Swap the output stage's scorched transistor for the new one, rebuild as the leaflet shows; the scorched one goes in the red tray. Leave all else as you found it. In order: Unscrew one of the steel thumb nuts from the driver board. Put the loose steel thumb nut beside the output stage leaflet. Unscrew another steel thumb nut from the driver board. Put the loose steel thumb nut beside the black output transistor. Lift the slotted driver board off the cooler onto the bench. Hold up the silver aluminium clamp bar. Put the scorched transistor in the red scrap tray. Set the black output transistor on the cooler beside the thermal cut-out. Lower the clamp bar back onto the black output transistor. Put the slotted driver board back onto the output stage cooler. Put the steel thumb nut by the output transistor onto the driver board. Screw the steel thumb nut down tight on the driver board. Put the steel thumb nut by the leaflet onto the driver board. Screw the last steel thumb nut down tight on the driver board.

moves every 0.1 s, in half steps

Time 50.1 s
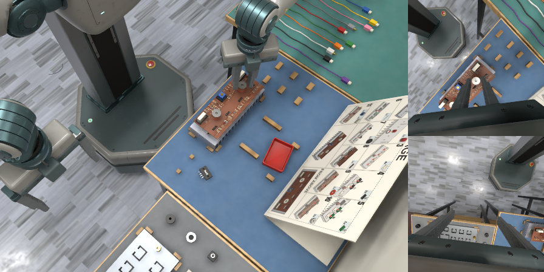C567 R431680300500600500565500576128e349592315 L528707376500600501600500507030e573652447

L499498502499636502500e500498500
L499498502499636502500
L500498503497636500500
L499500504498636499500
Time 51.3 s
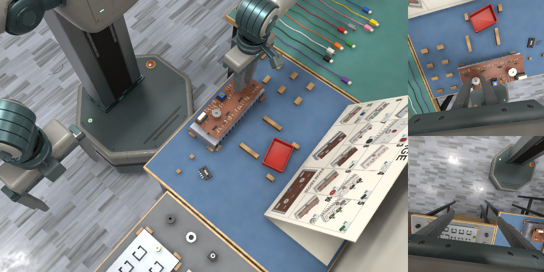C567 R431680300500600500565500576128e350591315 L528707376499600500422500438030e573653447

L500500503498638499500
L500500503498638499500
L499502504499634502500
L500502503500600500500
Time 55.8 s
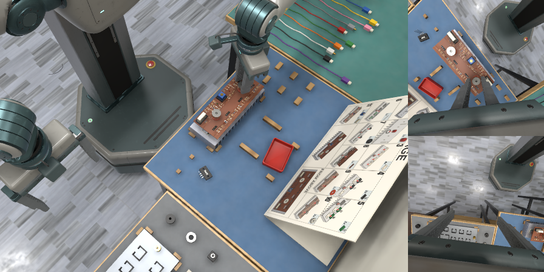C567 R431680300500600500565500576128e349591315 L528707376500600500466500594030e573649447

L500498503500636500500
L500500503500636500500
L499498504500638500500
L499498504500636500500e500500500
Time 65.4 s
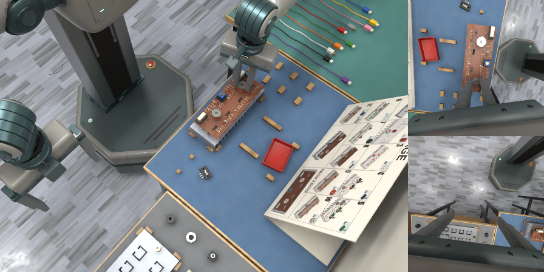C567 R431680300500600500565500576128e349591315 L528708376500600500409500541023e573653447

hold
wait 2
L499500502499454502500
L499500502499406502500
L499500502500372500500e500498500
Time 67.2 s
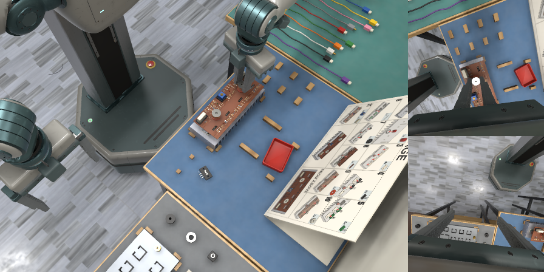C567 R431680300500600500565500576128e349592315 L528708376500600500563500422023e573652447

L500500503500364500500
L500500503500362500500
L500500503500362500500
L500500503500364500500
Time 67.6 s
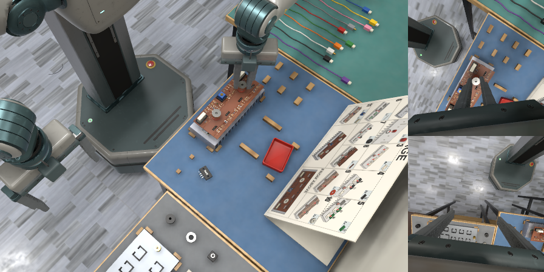C567 R431680300500600500565500576128e349592315 L528708376500600500600500507023e573652447

L500500503500364500500
L500500503500364500500
L500500503500362500500
L499500502500362500500e500498500
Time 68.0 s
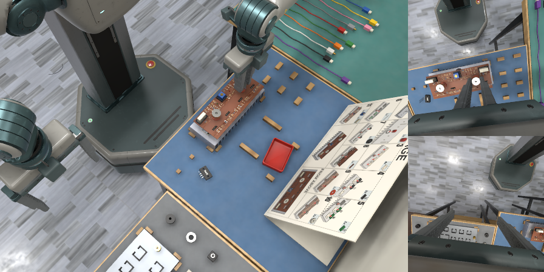C567 R431680300500600500565500576128e349592315 L528708376500600500561500579023e573653447

L499500502500364500500
L499500502500364500500
L499500502500364500500
L499500502500366500500e500498500
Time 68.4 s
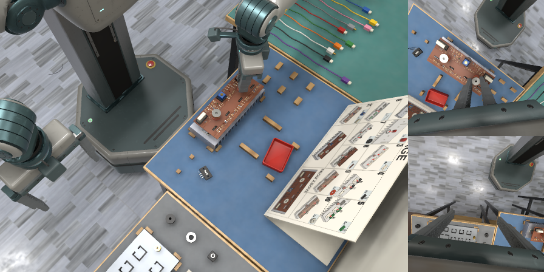C567 R431680300500600500565500576128e350591315 L528708376500600500481500598023e573652447

L499500502500398500500
L499500502500442500514
L499500502500478500508
L500498503500498500500
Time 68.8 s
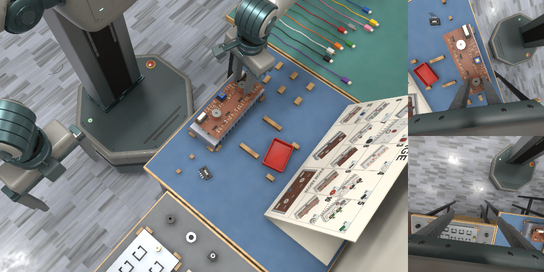C567 R431680300500600500565500576128e350590315 L528708376500600500439500579035e573652447

L500496503500538500500
L499492504500584500500
L499494504499618502500
L500496503499632502500
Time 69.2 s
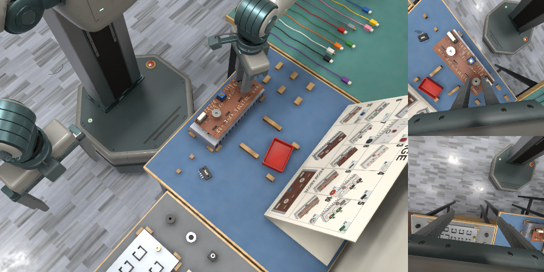C567 R431680300500600500565500576128e350590315 L528707376500600500466500594031e573652447

L500498503500636500500
L500498503500638500500
L500498503500638500500
L500498503500636500500
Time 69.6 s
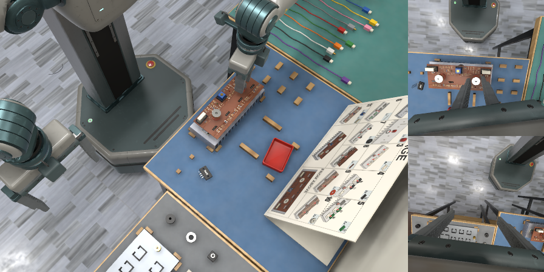C567 R431680300500600500565500576128e350590315 L528707376500600500557500582031e573652447

L500498503498636499500e502494501
L499498502498636499500
L499498502500636500500
L500496503500636500500
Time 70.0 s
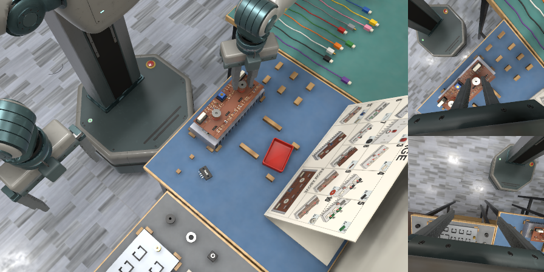C567 R431680300500600500565500576128e349592315 L528707376500600500599500512031e573652447

L500498503500636500500
L500500503500638500500
L500500503500638500500
L499498502499636502500
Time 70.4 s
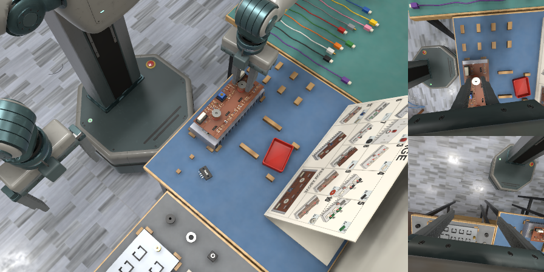C567 R431680300500600500565500576128e349591315 L528707376500600501574501433031e573653447

L499498502499636502500e500496500
L500498503500636500500
L500498503498636499500
L500498503497636500500
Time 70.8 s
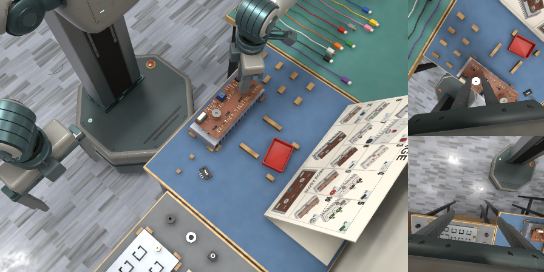C567 R431680300500600500565500576128e349591315 L528707376500600501500501400031e573652447

L500498503499638502500
L500498503500638500500
L499500502500636500500
L499500502498636499500e500500500
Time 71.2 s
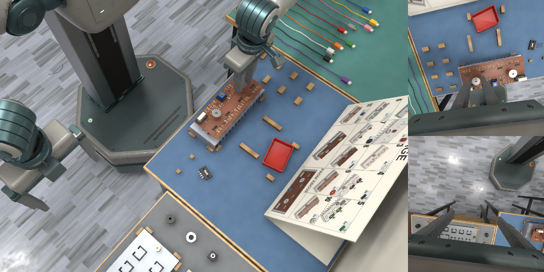C567 R431680300500600500565500576128e349591315 L528707376500600501424500435031e573653447

L500500503499636502500
L499500504499638502500
L499502504500636500500
L500502503500608500500
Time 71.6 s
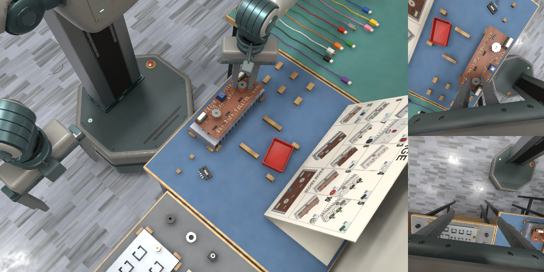C567 R431680300500600500565500576128e349591315 L528708376499600500400499503031e573654447

L499500502500566500469
hold
hold
L500498503
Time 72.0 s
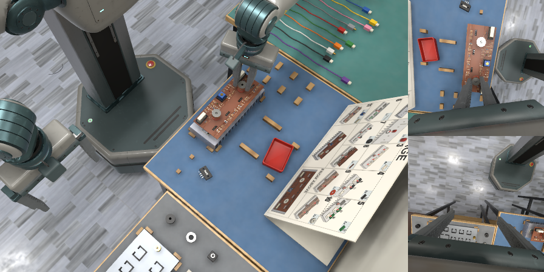C567 R431680300500600500565500576128e349591315 L528708376500600501409500541024e573654447

hold
hold
L500498503500452500500
L500498503500406500500
L500498503500374500500e500498500
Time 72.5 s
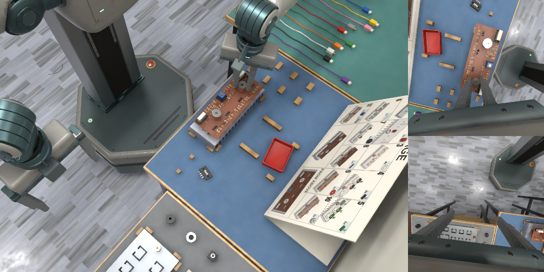C567 R431680300500600500565500576128e349591315 L528708376500600501402500517024e573654447

L500498503500366500500
L500498503500364500500
L500498503500364500500
L500498503500364500500
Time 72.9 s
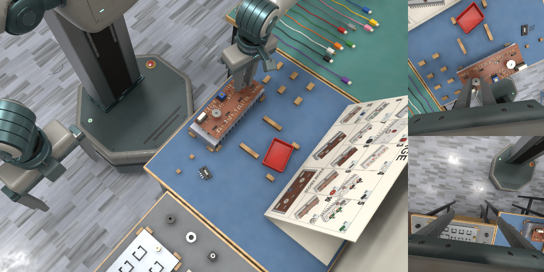C567 R431680300500600500565500576128e349591315 L528708376499600500421500439024e573654447

L500498503500362500500e500496500
L499498502501362498500
L499498502501364498500
L499498502501364498500
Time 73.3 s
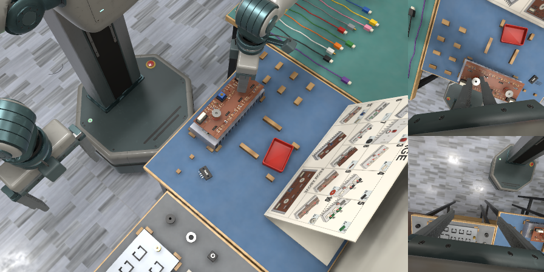C567 R431680300500600500565500576128e350591315 L528708376500600500494500400024e573653447

L499498502500364500500
L499498502502362501500
L499498502502362501500e502494501
L499498502500364500500
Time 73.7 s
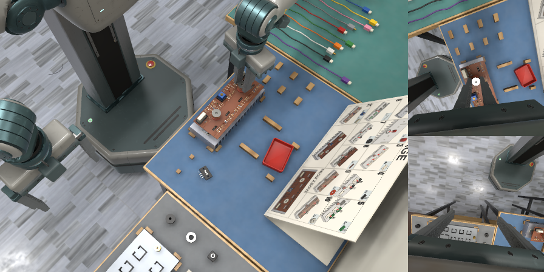C567 R431680300500600500565500576128e349591315 L528708376500600500571500430024e573653447

L499498502500364500500
L499498502500364500500
L499498502500362500500
L499498502499362502500
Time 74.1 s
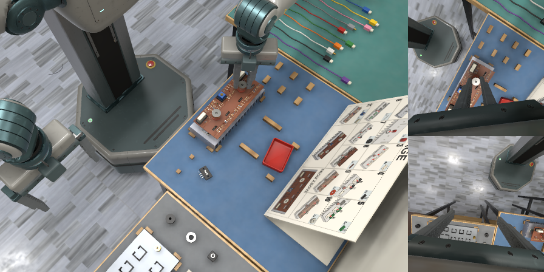C567 R431680300500600500565500576128e349591315 L528708376500600500600500507024e573653447

L499498502499364502500
L500498503500364500500
L500498503500364500500e500498500
L500498503500364500500
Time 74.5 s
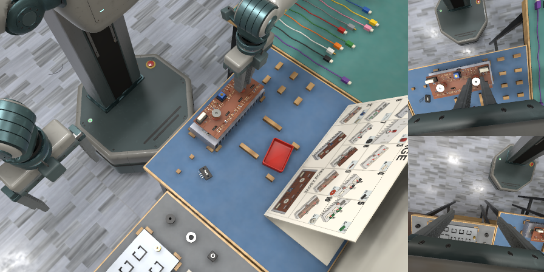C567 R431680300500600500565500576128e349591315 L528708376500600500569500572024e573653447

L500498503500364500500
L500498503500362500500
L499498502500362500500e502496501
L499498502500364500500
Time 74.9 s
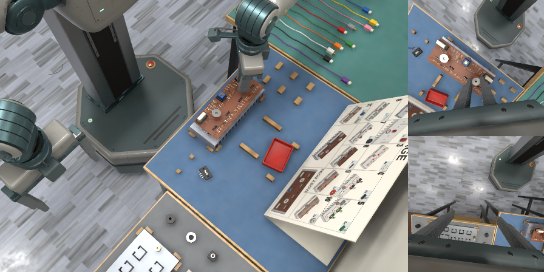C567 R431680300500600500565500576128e349591315 L528708376500600501480499598024e573653447

L500496503500398500500
L500492503500444500500
L500492503
hold
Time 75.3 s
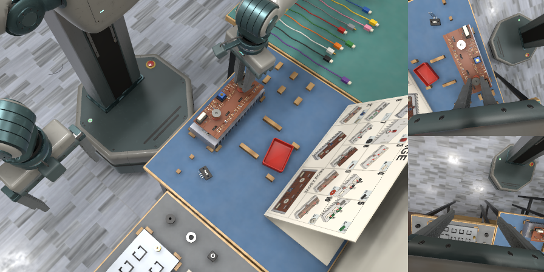C567 R431680300500600500565500576128e349591315 L528707376499600501439499579024e573652447

hold
hold
R518502515500504500500 L500484503
R540508530500512500500 L500474503
R570516550500520500500 L500470503e500476497
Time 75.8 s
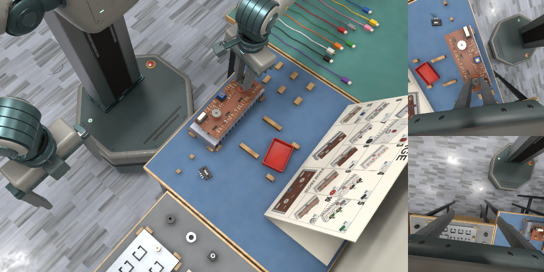C567 R433681302500600500567500574128e353589315 L528705376500600501439499579024e573650447

R591522566500526500500 L503474503500504500500
R606526576500530500500e632458482 L519472503500516500500e504470508
R611530579500530500488e629496464 L540468499499528502500
R612530581500532497500e622528451 L576472496499536502500
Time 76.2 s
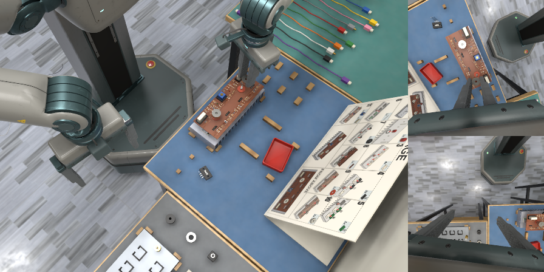C567 R451685314498600500579501562126e375581312 L531700376500600501446499584024e573645448

R612530581501532496477e620546446 L607480493498542499500
R614528582501532496500e626556449 L627490491498544499500
R614528582503532497488e633556460 L636496493498548499500
R616528583503534497500e638550475 L636504493498550499500
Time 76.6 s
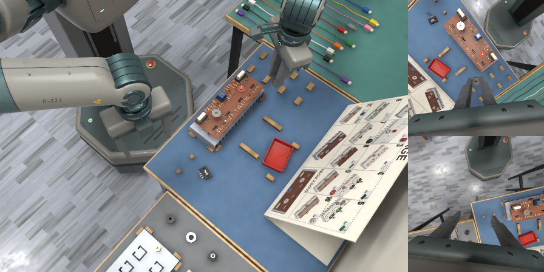C567 R471691328499600500589501545091e398588304 L552698374499600500471499596024e576645455

R612528581501532498488e640536494 L633510494500550497500
R599524572500528497500e621552492 L614520494500548497500
R582520561500524497500e597594471 L592530496500544497500
R570518550501522496488e577638452 L576536496500542497500
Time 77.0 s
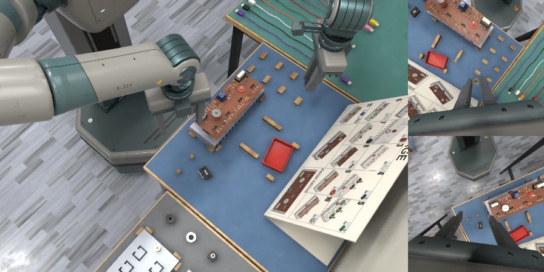C567 R489696341499600499596502528079e421597302 L573701373499600500500500600024e576647457

R548512533503516497500e553624458 L568558494500546497500
R526506516e528576476 L562584494498556499500
L545578499498548499500
L522544502
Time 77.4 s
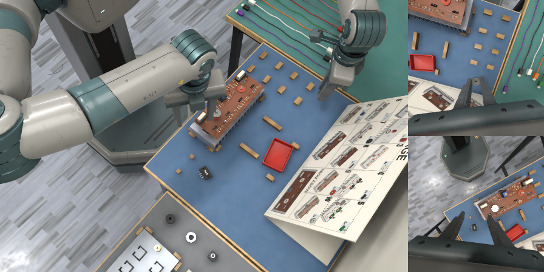C567 R496698345500600501598500522067e427613297 L585714372499600501530500595024e576653456

L504512501
hold
hold
hold
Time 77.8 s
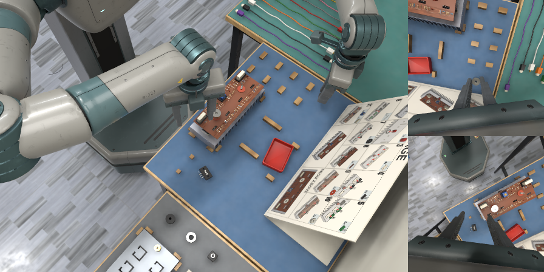C567 R496698345500600501598500522067e427613297 L585716372500600500534500594024e576654457

hold
hold
R496496502
L497498500
hold
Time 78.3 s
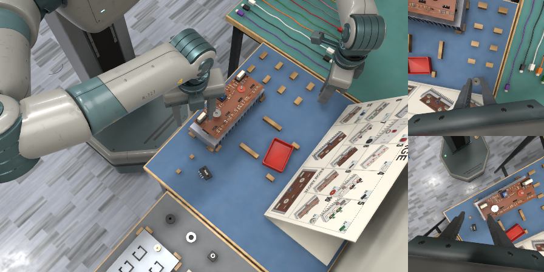C567 R495697345500600501598500522067e427613297 L585716372500600500534500594024e576654456

R497498503
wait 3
R498498499
R497496497498502499500
R494496492
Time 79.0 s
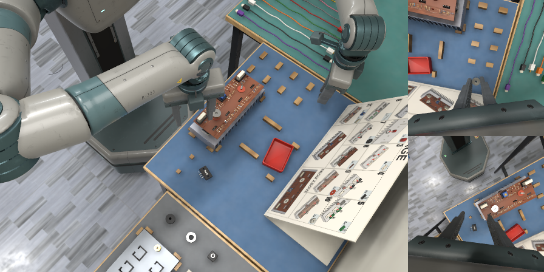C567 R495697345500600500598500521067e427613297 L585716372500600500534500594024e576654456

R492494488497502500500
R490492481494502501500
R488488474494504501500e486484501
R483486470494506501500e480480502
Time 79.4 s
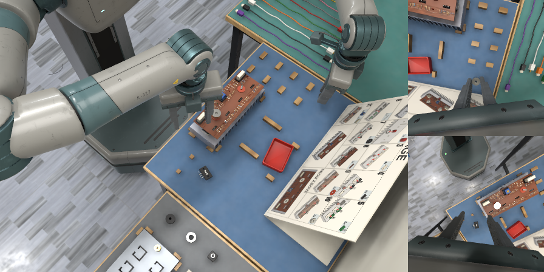C567 R494696342500600498598501520067e425611297 L585716372500600500534500594024e576654456

R481484466494508501500e477480502
R478484464492508501500e476482501
R475482458492508501500e472478503
R472478456489508501500e471474504
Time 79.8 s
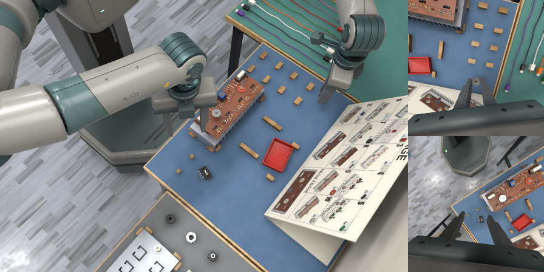C567 R490694335499600494599502515067e419607297 L585716372500600500534500594024e576654456

R467476452489510501500e463472503
R464474449489512501500e461470506
R461472444489514501500e455470507
R456470443489514501500e452470507
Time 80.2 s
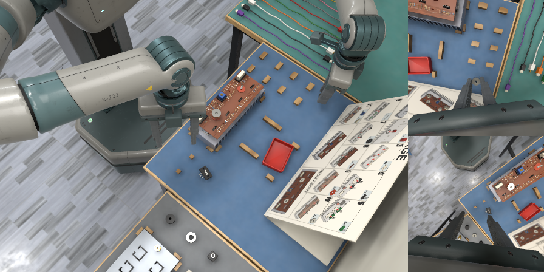C567 R485689326498599487600503508067e411601298 L585716372500600500534500594024e576654456

R452466442489514501500e448470509
R448466441489514501500e444470511
R445464441489516501500e441472511
R441464443490518499500e437472513
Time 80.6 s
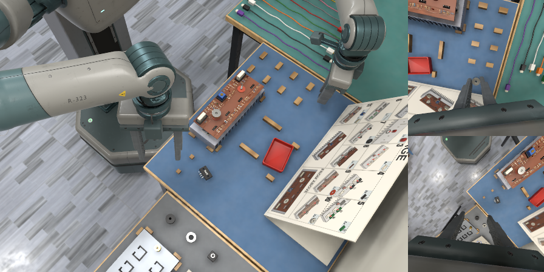C567 R476684315497598481600503499067e400596300 L585716372500600500534500594024e576654456

R437464445490518499500e436474514
R432464444492520501500e432476516
R430464447492520501500e431478518
R426466449493520499500e428484518
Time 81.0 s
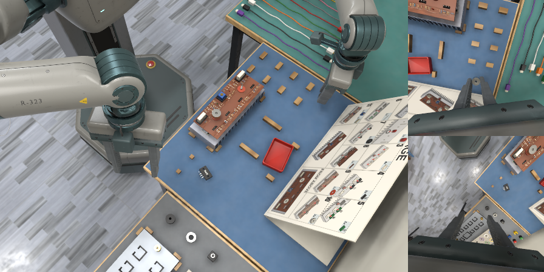C567 R464678304495597477599502487067e387591303 L585716372500600500534500594024e576654456

R423468454493520499500e425488518
R421470458494520498500e424492520
R420472462497520497500e424496520
R419476466497520497500e422502521
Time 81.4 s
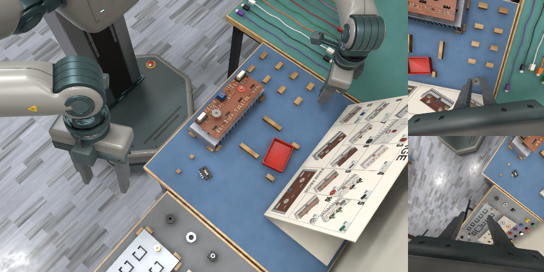C567 R450672296494597475597500475067e371590306 L585716372500600500534500594024e576654456

R418482471500520497500e424506523
R418486476500520497500e424512523
R422490482501520496500e425516521
R425496487502520494500e427524519
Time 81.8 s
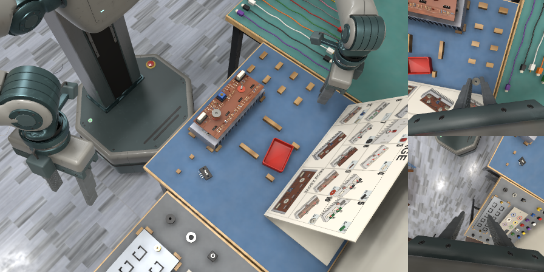C567 R436670291494597476593497463067e356593310 L585716372500600500534500594024e576654456

R427502491505518494500e431528518
R433506496505516494500e432534516
R438512500508514494500e438538516
R444516505508512494500e442544514
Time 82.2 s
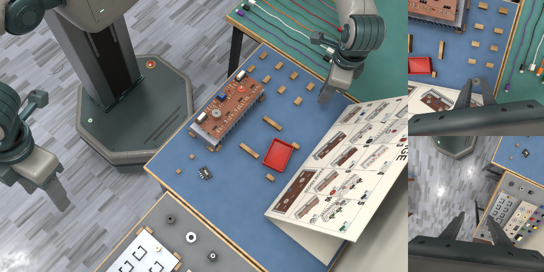C567 R424671289496598480588494453067e342600314 L585716372500600500534500594024e576654456

R451520509509512492500e447548511
R457524514510510491500e454552508
R466528516512508492500e458554504
R473530519512504492500e465558502
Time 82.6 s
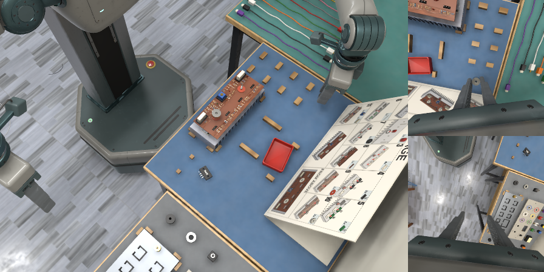C567 R416676291501599487585492447067e331611316 L585716372500600500534500594024e576654456

R481532523512504492500e470560498
R490532525512502492500e478560495
R495532527512500492500e484564492
R503532528512496492500e490570487
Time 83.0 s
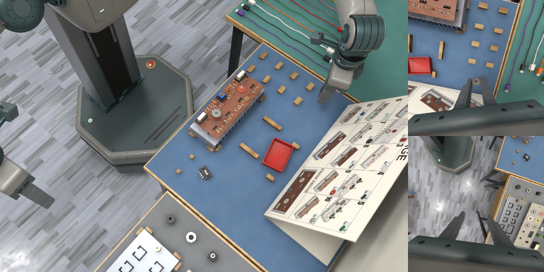C567 R414682294507600495583491446067e326622315 L585716372500600500534500594024e576654456

R508532530512494492500e494570485
R516530531512492492500e504570480
R522528534512492492500e512570476
R527526533511490493500e517568473
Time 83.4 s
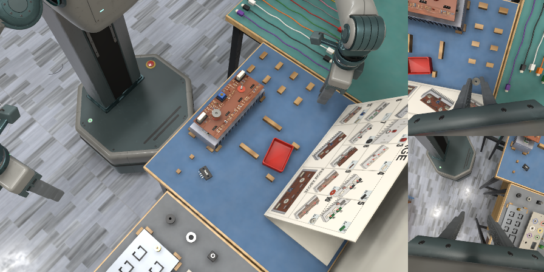C567 R416688300512599503585491449067e325633313 L585716372500600500534500594024e576654456

R532524534509488495500e523566470
R534520534509486495500e531562466
R537516534507484495500e534556468
R537512534507484495500e537550468
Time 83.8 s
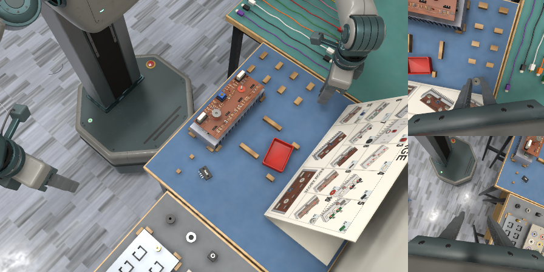C567 R421692304515598509588491454067e329643308 L585716372500600500534500594024e576654456

R539510535505484497500e541544469 Le500502497
R539506535505482497500e545538467 Le500502497
R538504532503482497500e548530467
R538500529501482498500e550524468 Le500502497
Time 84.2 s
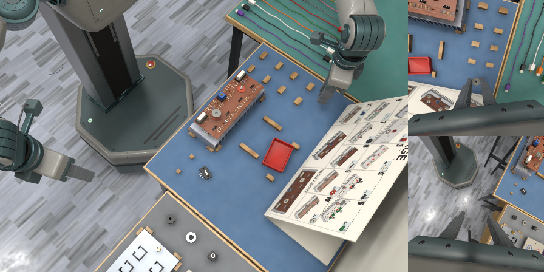C567 R429694311516598514593490465067e336649303 L585716372500600500534500594024e576654456

R537498531500482500500e551518467
R535496529500482500500e551514470
R534494528497482500500e553506471
R531494526497482500500e550500474
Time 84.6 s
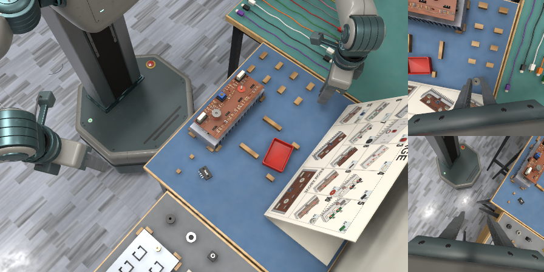C567 R436694315514598516596490475067e345652298 L585716372500600500534500594024e576654456

R528492526496482502500e547494474
R525490523495484503500e549492476
R525488520495484503500e550490477
R523488519495484503500e546488479
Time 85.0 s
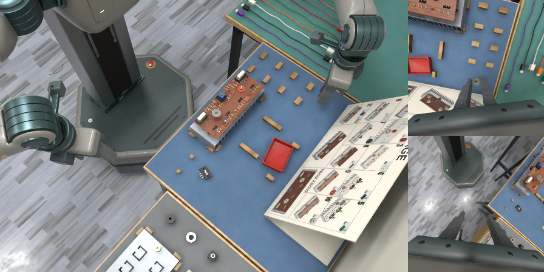C567 R441692319511598514599491486067e353650294 L585716372500600500534500594024e576654456

R520490519495484503500e545484480
R517490517493486505500e543482483 Le498502496
R514488514492488504500e540480486 Le498504496
R513488513492488504500e539478488 Le499504494
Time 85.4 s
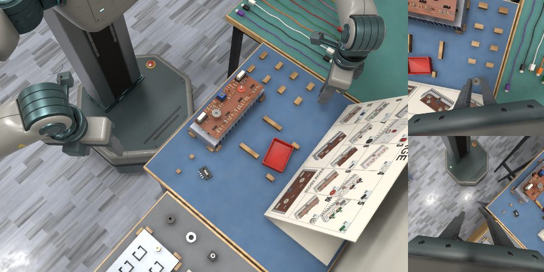C567 R444691322507599511600493495067e361647291 L585716372500600500534500594024e576654456

R511488512492488504500e535478490
R509488510493490505500e536476491
R509486508493490505500e529480490
R508488509495492503500e526480493
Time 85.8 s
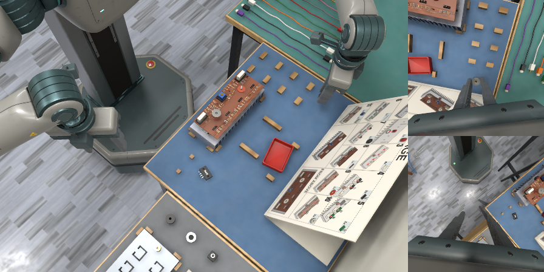C567 R446689323504600507600496502067e366643290 L585716372500600500534500594024e576654456

R506488508493492502500e525482495
R505490507495494503500e522482495
R503492505495494503500e521482497
R502492504495496503500
